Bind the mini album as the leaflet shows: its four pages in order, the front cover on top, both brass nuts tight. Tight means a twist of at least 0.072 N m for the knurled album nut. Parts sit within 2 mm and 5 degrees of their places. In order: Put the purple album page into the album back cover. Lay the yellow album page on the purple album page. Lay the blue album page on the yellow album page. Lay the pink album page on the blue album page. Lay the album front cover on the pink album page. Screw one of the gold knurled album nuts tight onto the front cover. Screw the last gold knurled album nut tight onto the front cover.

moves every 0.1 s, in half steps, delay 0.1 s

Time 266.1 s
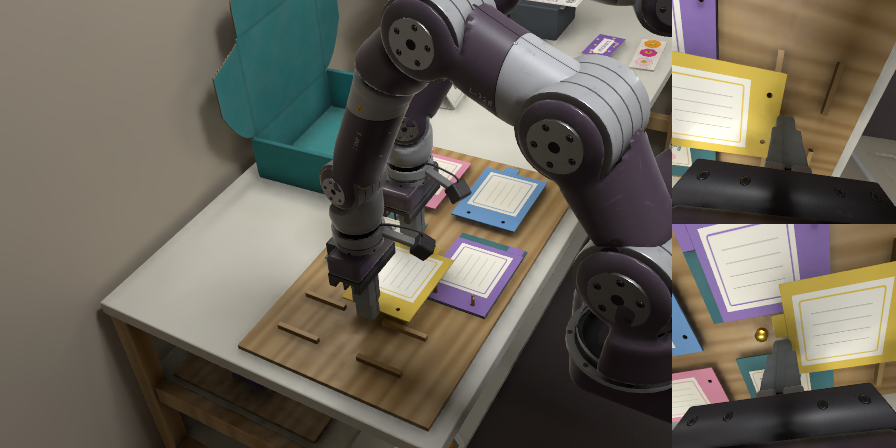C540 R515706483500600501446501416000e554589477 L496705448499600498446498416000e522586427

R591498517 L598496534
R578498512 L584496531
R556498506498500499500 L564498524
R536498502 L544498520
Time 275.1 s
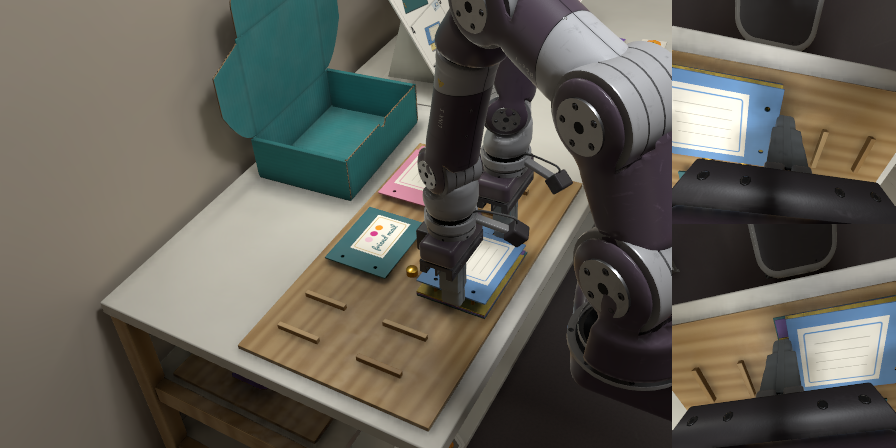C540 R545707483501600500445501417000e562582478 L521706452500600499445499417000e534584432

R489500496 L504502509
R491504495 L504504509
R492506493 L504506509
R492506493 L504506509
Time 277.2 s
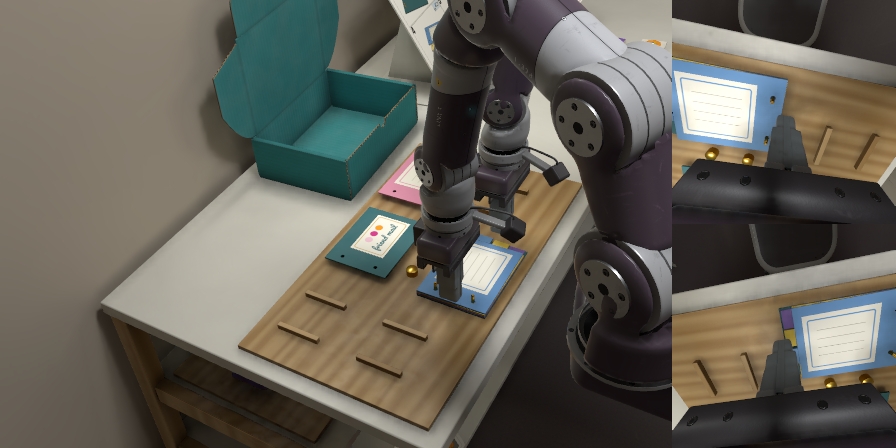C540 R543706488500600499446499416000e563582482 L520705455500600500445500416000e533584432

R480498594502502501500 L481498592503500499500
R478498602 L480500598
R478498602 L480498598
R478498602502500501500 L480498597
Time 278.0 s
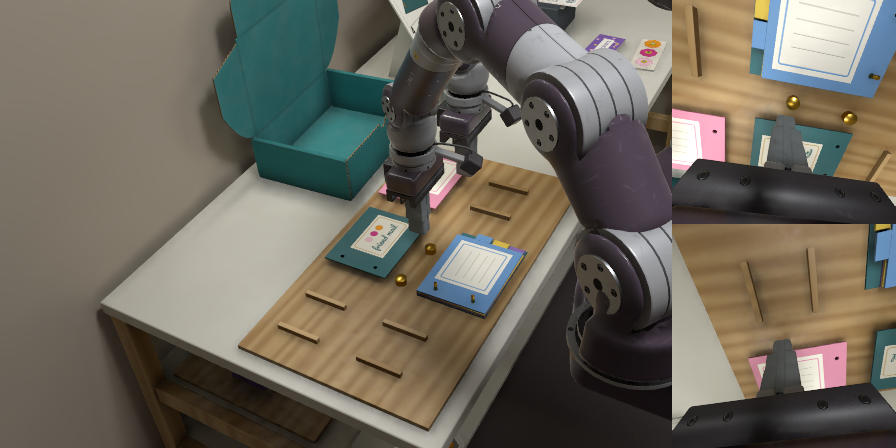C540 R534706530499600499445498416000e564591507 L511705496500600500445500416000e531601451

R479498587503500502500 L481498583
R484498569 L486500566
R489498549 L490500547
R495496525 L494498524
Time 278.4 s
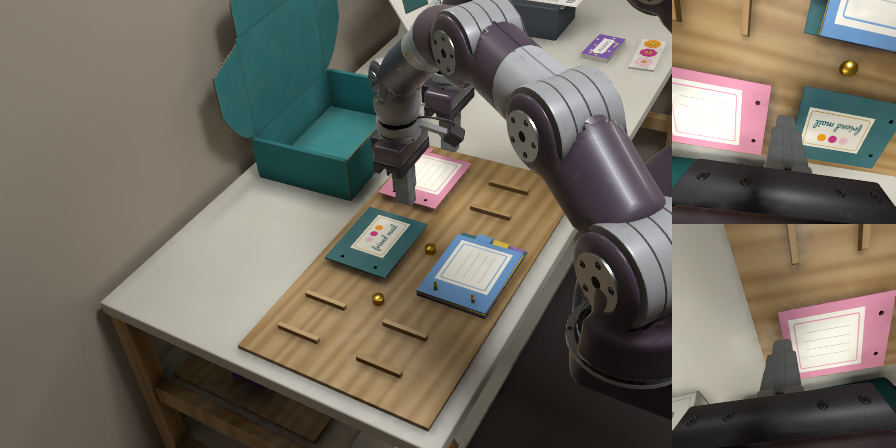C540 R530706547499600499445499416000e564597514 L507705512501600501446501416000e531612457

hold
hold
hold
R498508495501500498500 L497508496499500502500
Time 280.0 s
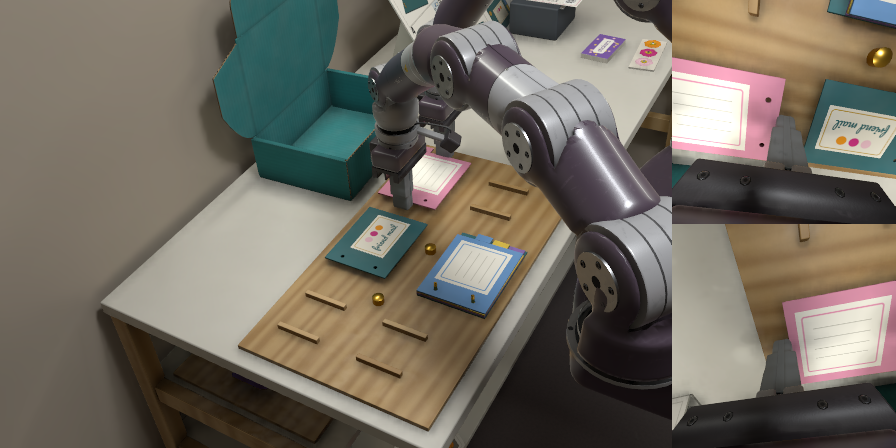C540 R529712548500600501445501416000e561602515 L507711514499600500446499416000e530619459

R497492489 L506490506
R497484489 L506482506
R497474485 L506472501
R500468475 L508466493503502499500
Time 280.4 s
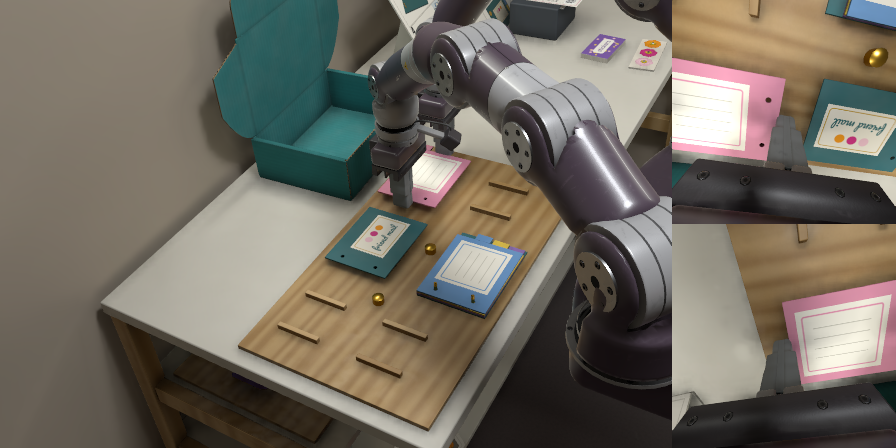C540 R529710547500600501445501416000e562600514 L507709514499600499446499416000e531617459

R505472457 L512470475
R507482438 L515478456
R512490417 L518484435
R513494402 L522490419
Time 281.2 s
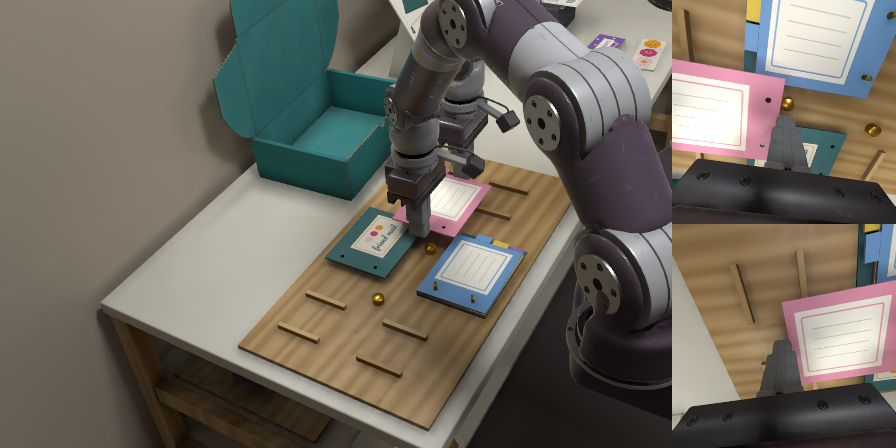C540 R535706517501600501445501416000e563587498 L513705483499600500445499417000e533593445

R516498385 L525494402
R517498388 L524494403
R514498396 L523494414
R511498410 L520496427501498498500
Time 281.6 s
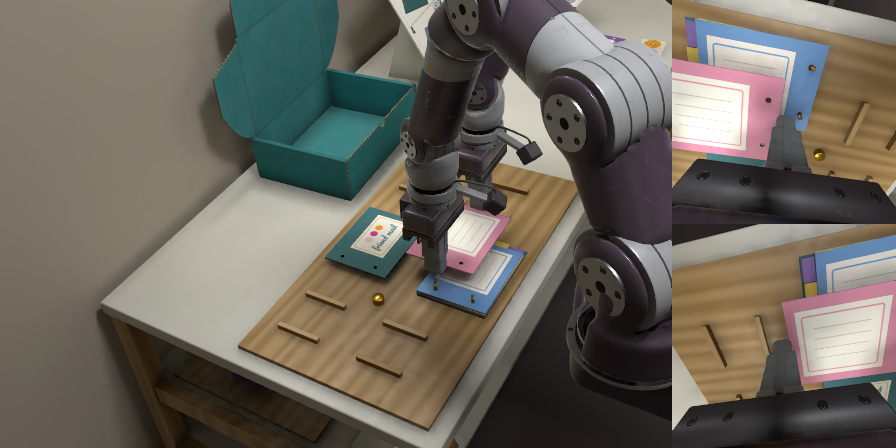C540 R538706498501600501445502416000e563584488 L516705465499600500445499417000e533587437

R507498430 L516498447
R502500451 L511498467
R498502471 L507502488
R494504485 L504504500
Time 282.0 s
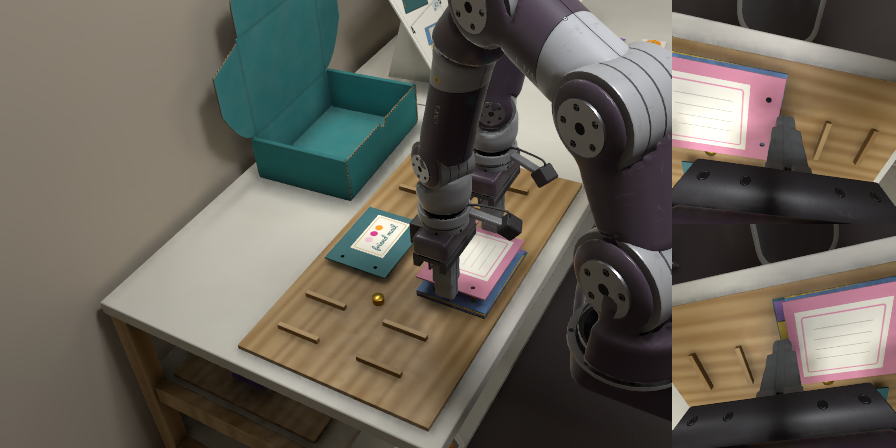C540 R540707486502600501445502416000e562583480 L518705453499600500445499416000e533584431

L505504507
hold
R495498493
hold
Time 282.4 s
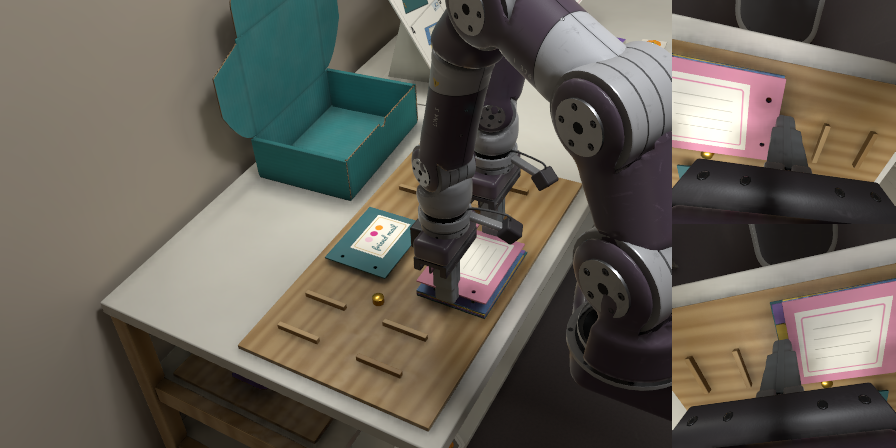C540 R540707486502600501445501416000e562583480 L519706453499600499446499416000e533584432

hold
R491498495 L501498510
hold
R491500495 L503502511
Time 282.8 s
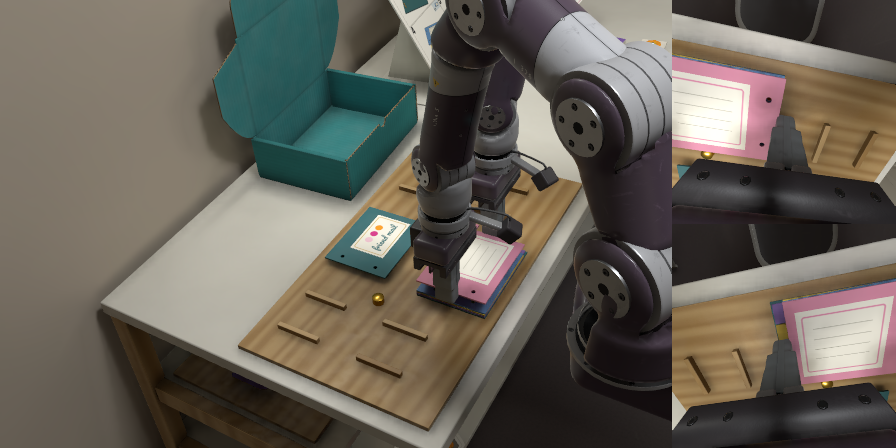C540 R540708486501600501445501416000e561584480 L518706453499600499446499416000e533584432

R494504494 L504504509
R494506494 L504506509
R495508493 L504506509
R493508492 L504510509
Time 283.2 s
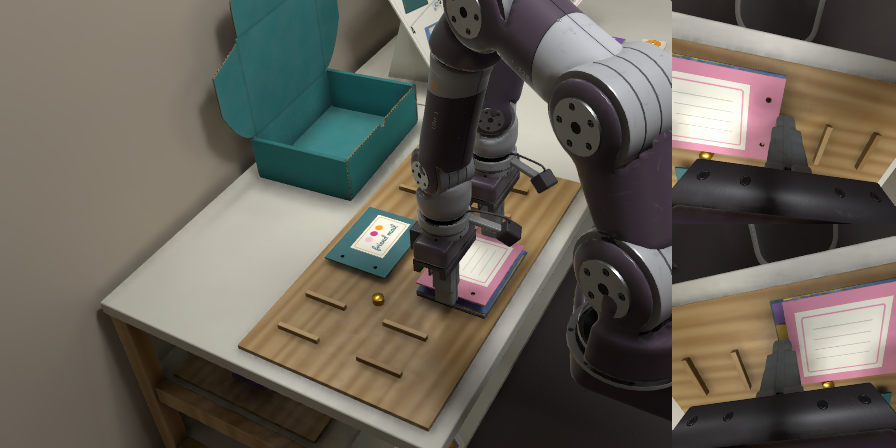C540 R540709486501600500445501416000e560585480 L518708453499600499446499416000e532586433

R492510493 L502512508
L502508508
hold
hold
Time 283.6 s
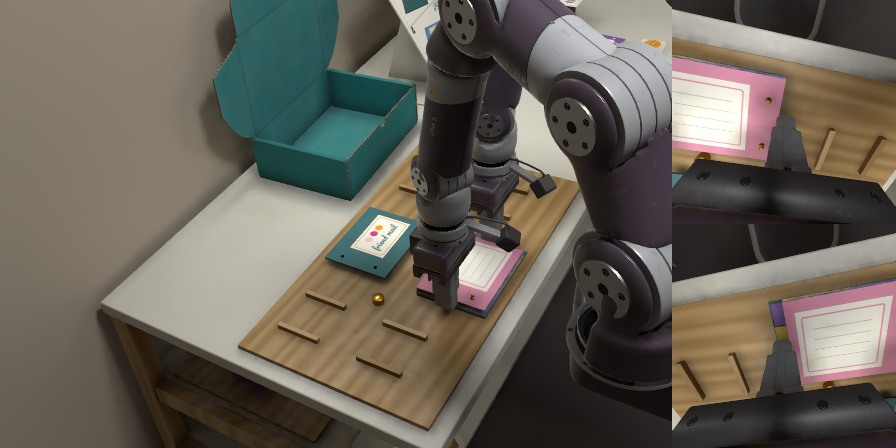C540 R540711487501600500445501416000e559586481 L518710453499600499446499416000e532587434

hold
R499496497 L502496501
R503496502 L500494496
R506490501 L501488494
R504482500 L500482496
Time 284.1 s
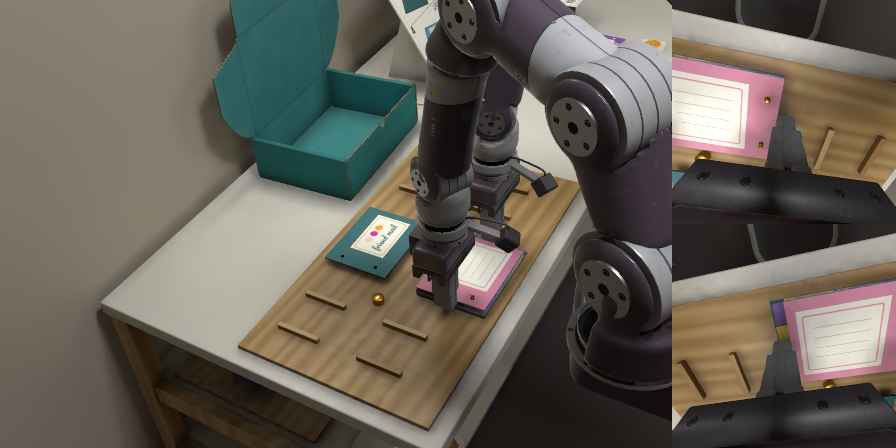C540 R540711487500600500445500416000e560586481 L518709453499600500445500416000e531587433

R496478503 L496480503
R489480508 L489482508
R473486519 L472488517
R457492529 L458492527
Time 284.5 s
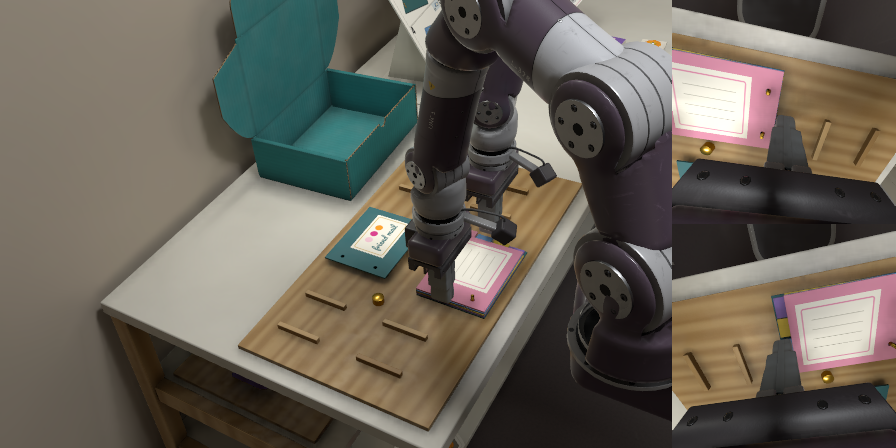C540 R539707488500600500445500416000e562583481 L516706454500600500445500416000e532584431

R439496539e491508509 L440496538e466514516
R426498546e473524524 L426498546e477510512
R422498550499500502500e479516513 L422500550502500501500e458530518
R422498550e468530528 L422500550503500499500e476516510
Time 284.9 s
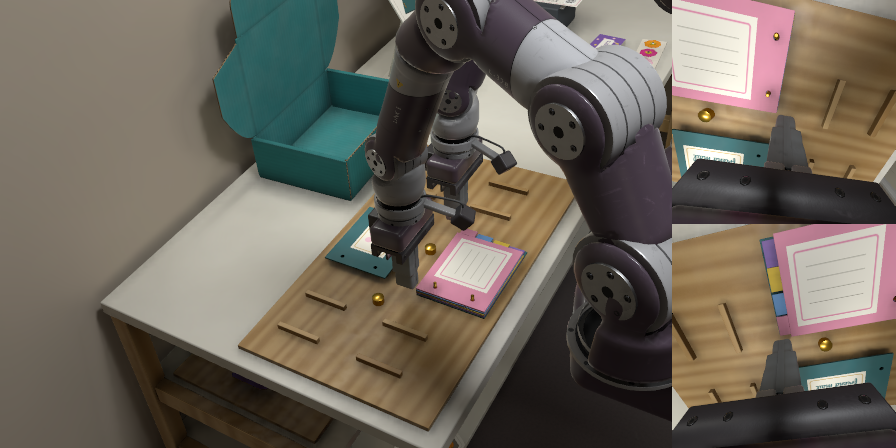C540 R523706498500600499445499416000e557588486 L501705464500600501446501416000e524589434

R424498549 L425500548
R432498544 L430498543
R447498534501500503500 L445500533
R461498524 L462498523
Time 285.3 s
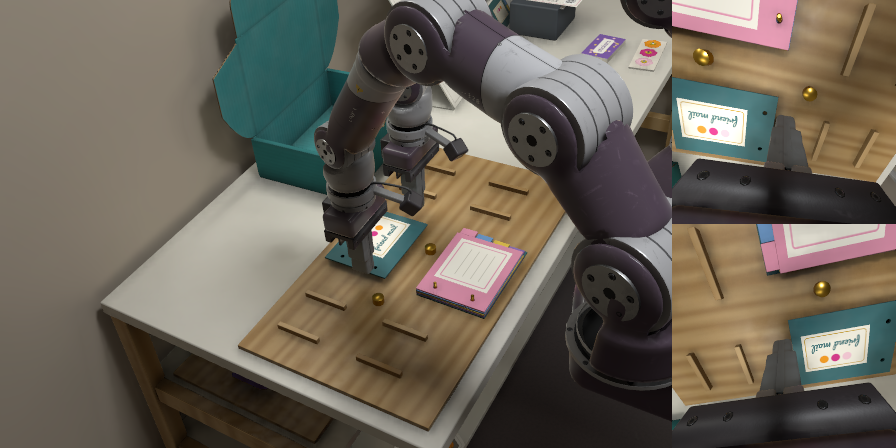C540 R510706507500600499445499416000e552593491 L488705472501600501446501416000e518595437

R482498513 L482498513
hold
R501498498
hold
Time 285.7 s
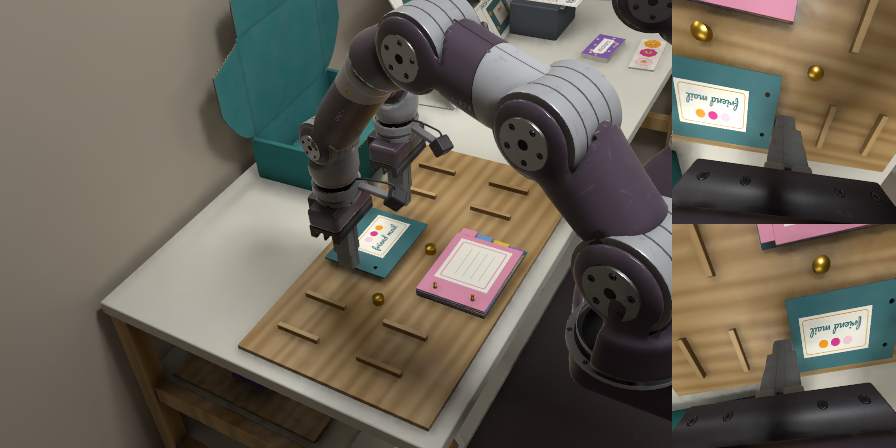C540 R507706510499600499445499416000e550596492 L484705475501600501446501416000e516598438

R501500498 L501500498
R500508500 L500508500
R499518502503498499500 L499516502499500502500
R499524502 L500522500
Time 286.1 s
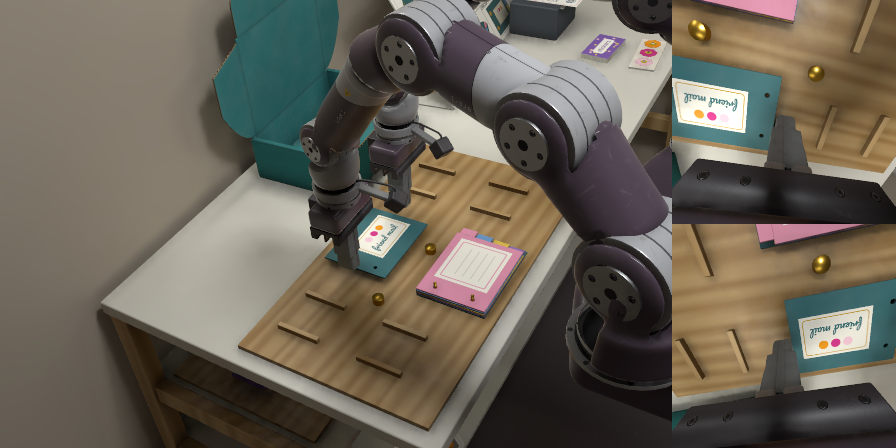C540 R506708510499600500446499416000e550598492 L484707475500600501446501416000e516599439

R500524500501500498500 L500522500
R502518497 L502518501
R501510494 L505510503500500500500
R498502492 L506502506
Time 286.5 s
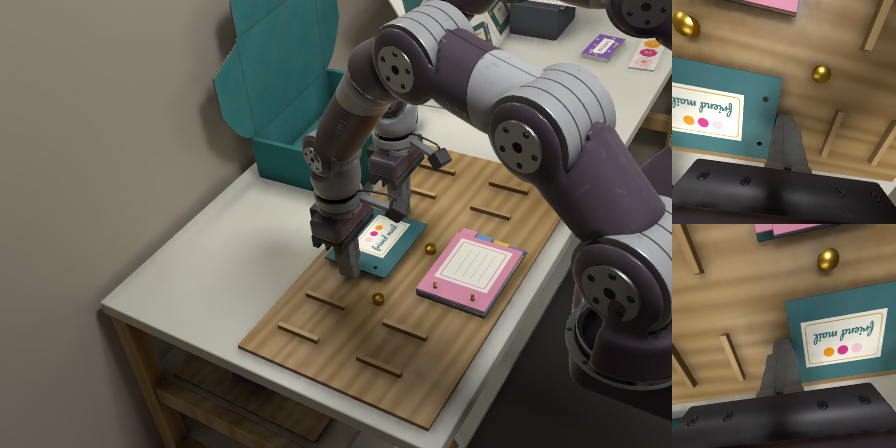C540 R506712509500600500446500416000e548601492 L484711475500600501446500416000e515602440

R496500491 L506500506
R496498491 L506498506
hold
hold
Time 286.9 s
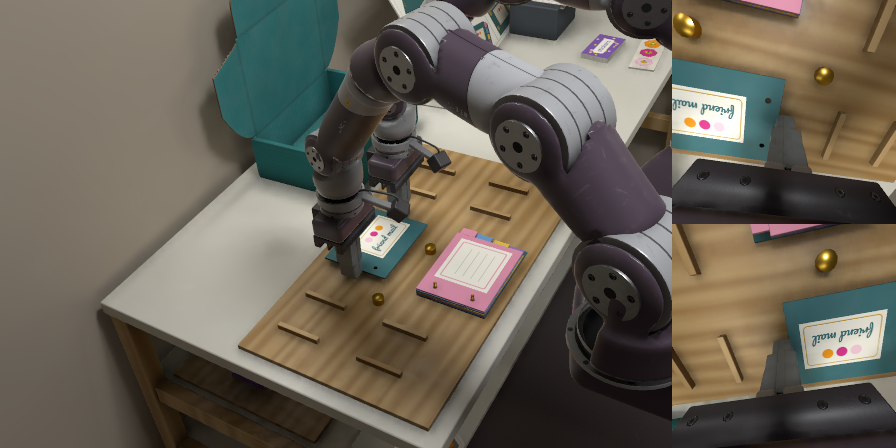C540 R506713509501600501446501416000e548601492 L484711475500600500446500416000e515602440

R497490494 L505492507
R498482492 L505482507
R501472489 L510472503
R509466484 L517468498
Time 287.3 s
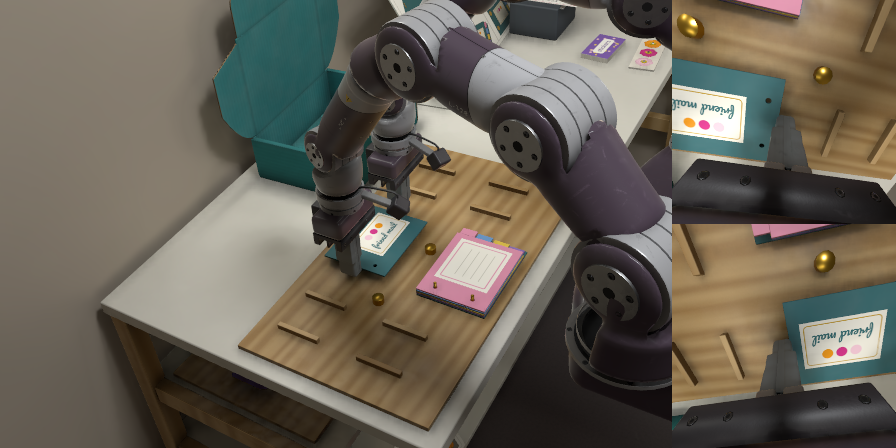C540 R506710509501600501446501416000e549599491 L484709475499600499446499416000e516600440

R525470475 L534472489
R541480463 L550478480
R559488451 L570488465
R573494442 L582492456
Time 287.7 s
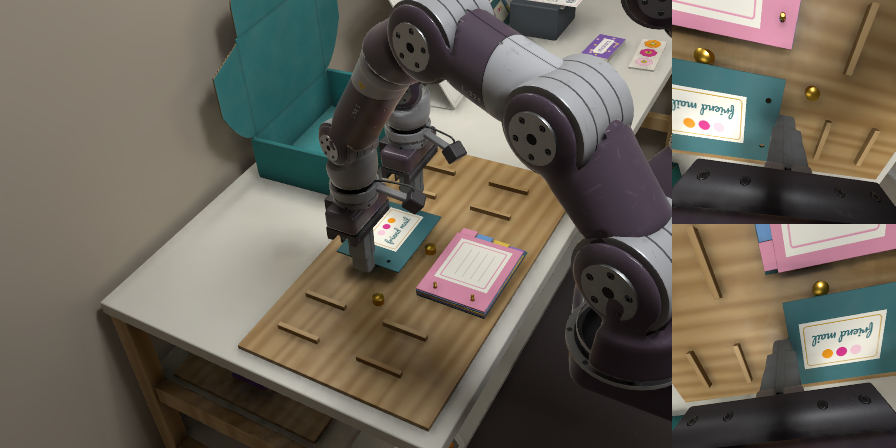C540 R513706505500600501446501416000e552594489 L491705471499600500446499416000e519595438

R583496437 L591494452
R586498436 L592496450
R577498440 L585496454
R566498447 L574496461501502498500
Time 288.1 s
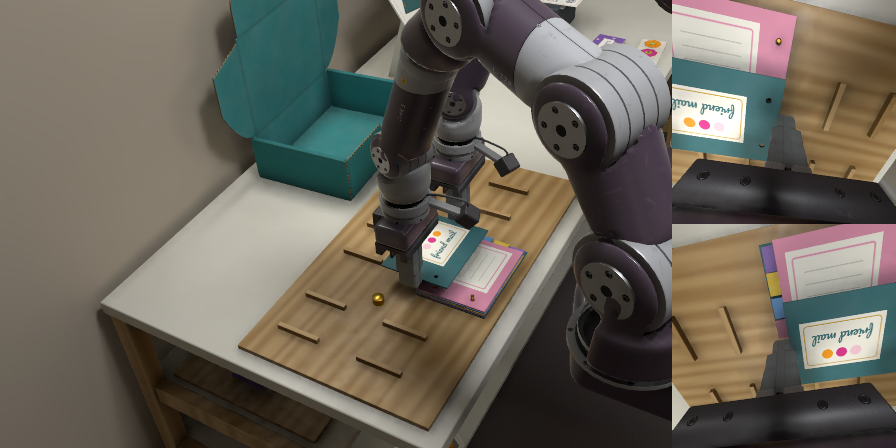C540 R530706493500600501446501416000e559586484 L508705460499600500445499416000e527587433

R550498459 L557498472
R532500472 L538500485
R514504483 L523502497
R501504489 L510504503
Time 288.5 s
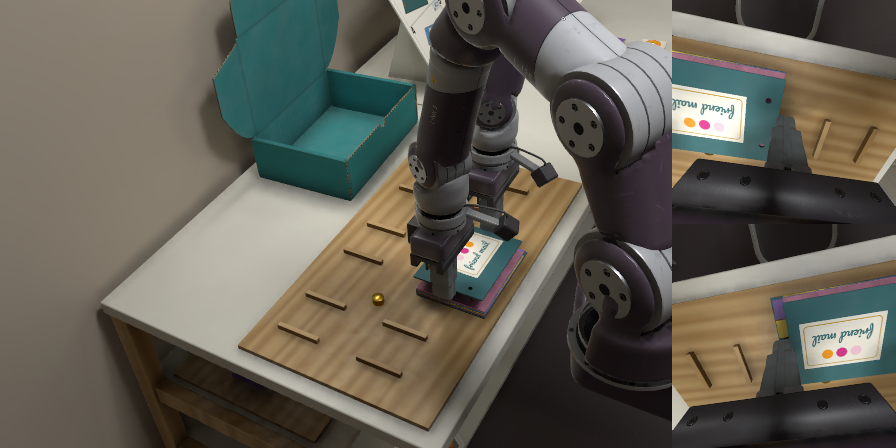C540 R540706486500600501446501416000e562583480 L518705453499600499445499417000e533584431

R498502492 L506504506
R495500493
hold
hold
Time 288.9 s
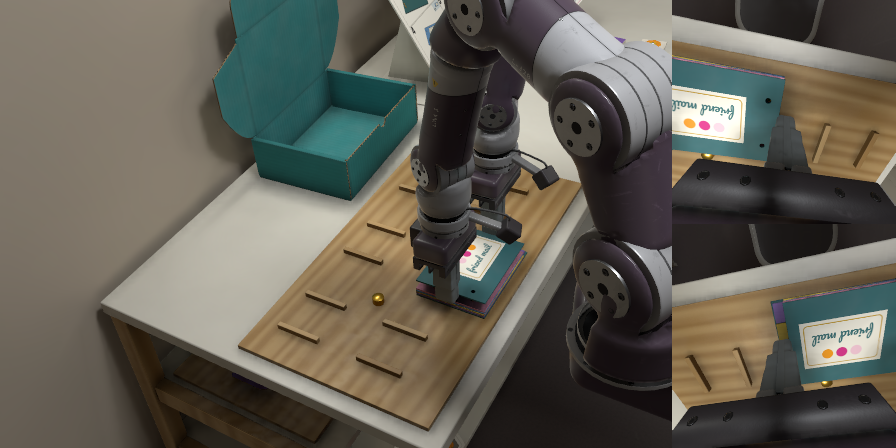C540 R540707486501600501446501416000e562583480 L519706453500600499445499417000e533584432

R494498494 L502498508
R494500494498502503500 L501500510
R494502494 L501502510
R494504494 L502502508
R494506494 L502504508
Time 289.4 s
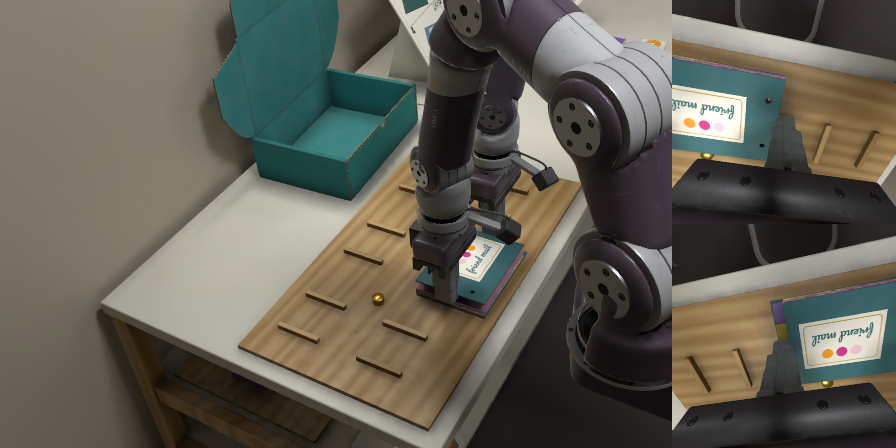C540 R540708486501600501445501417000e561584480 L518707453499600499445499417000e533585432

R494506494 L502506508
R494506494 L502508508
R495506493 L503506506
hold
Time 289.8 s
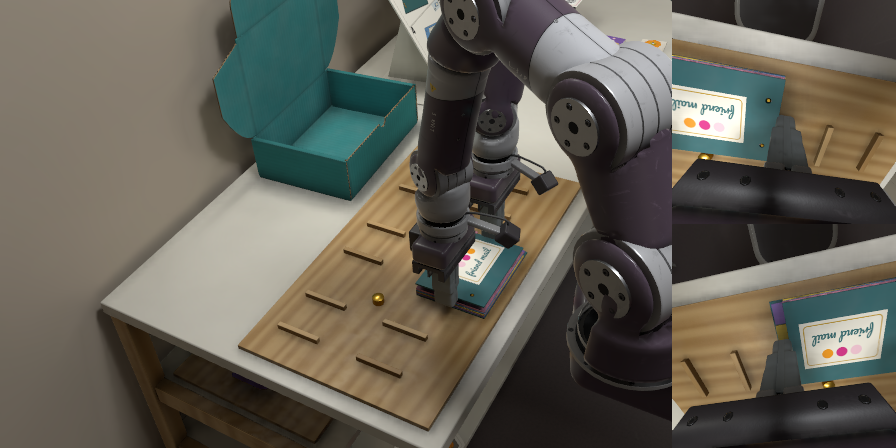C540 R540710486501600501445501417000e560585480 L518709453500600499445499417000e532586433

hold
L504498509
hold
R496496495 L503498506
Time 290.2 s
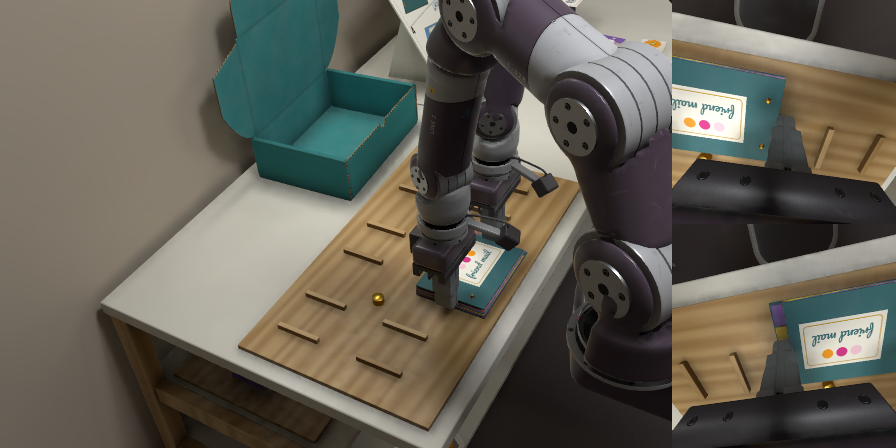C540 R540710486501600501445501417000e560586480 L518709453500600499445499417000e532587434

R500496500 L502496501
R505496503 L498494495
R505492503 L499490493
R503488502 L500486496
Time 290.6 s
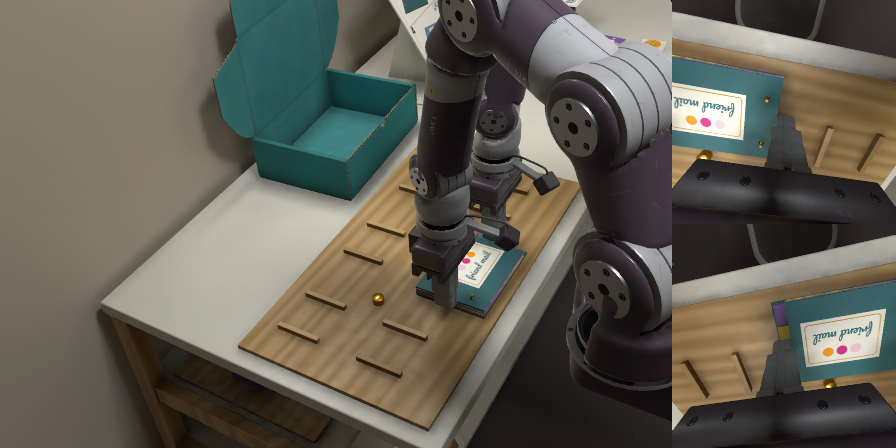C540 R541710487500600500445500416000e560585481 L518709453500600500445500417000e532586433

R502486501 L501482503
R502486501496500503500 L501482510500500500531
R505490503490500506500 L502488522
R508494507483500509500 L499494534e501504519
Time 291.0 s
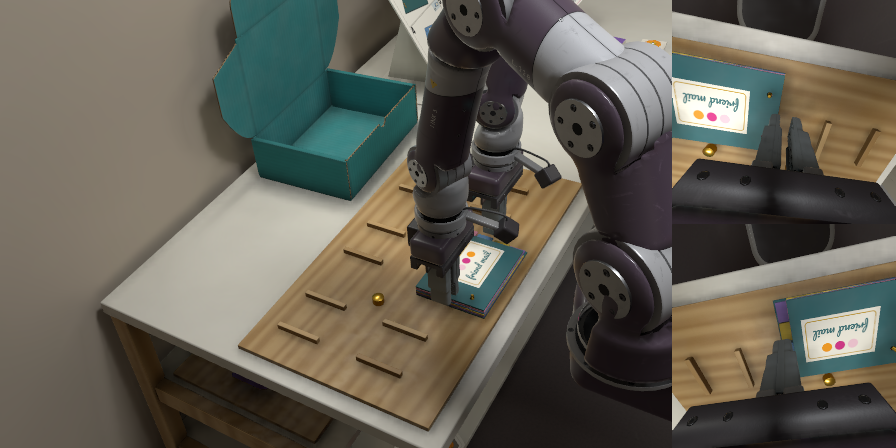C540 R541707487498600498445498417000e562583481 L518705454500600500445500417027e532584431

R509496512478500515500e526506515 L497498546e499508527
R508496514473498519500 L497498558
R508496514470498520500 L497498563503500499500
R508494514470500520500 L498500561
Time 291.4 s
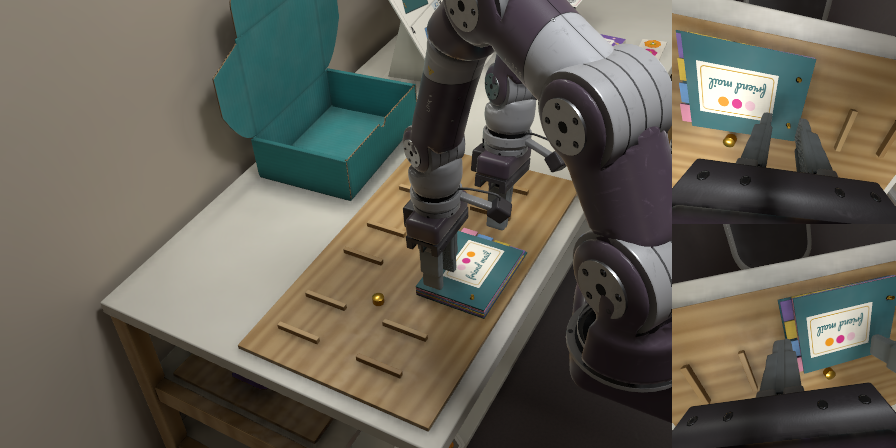C540 R543707490486597479447475419000e573586490 L517705466500600500445500417031e533586437

R510494515473500519500 L495498562
R510494515473500519500e538528535 L495498562e499512518
R508496514474498518500 L497498558
R508494514477498517500 L499500552
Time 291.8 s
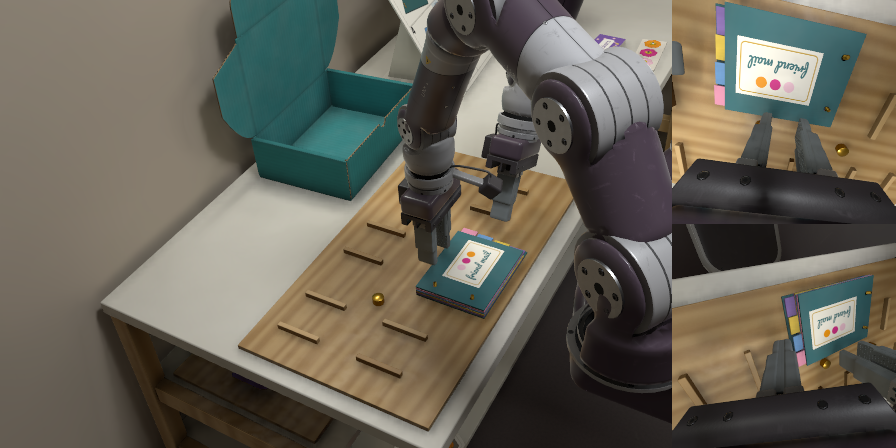C540 R545706493474588461452453426000e580591497 L516705479500600501445501417031e534591443

R508496511482500513500 L497498542
R506500506486500508500 L498500529
L499500513
R501500498499500502500
